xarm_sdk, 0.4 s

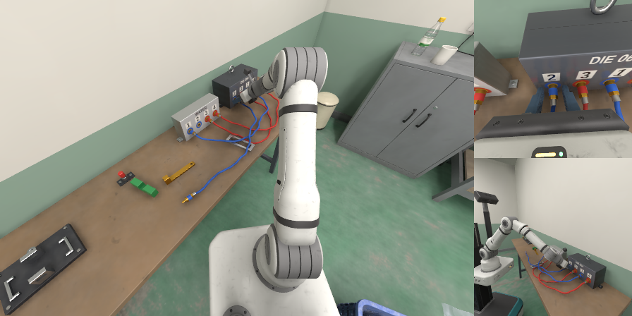R 786 37 48, 54 52 -66, 70 -71 1, 37. Base. Camera -2 140 561, 61 -8 -79, -13 -99 0
arm.set_servo_cartesian([786.4, 37.1, 48.2, 178.9, -48.9, 45.5])
arm.set_gripper_position(284)
base.move(0.0, 0.0, 0.0)

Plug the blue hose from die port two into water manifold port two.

arm.set_servo_cartesian([760.6, 21.0, 95.6, 178.9, -49.0, 46.6])
base.move(-0.2, 0.0, 0.0)
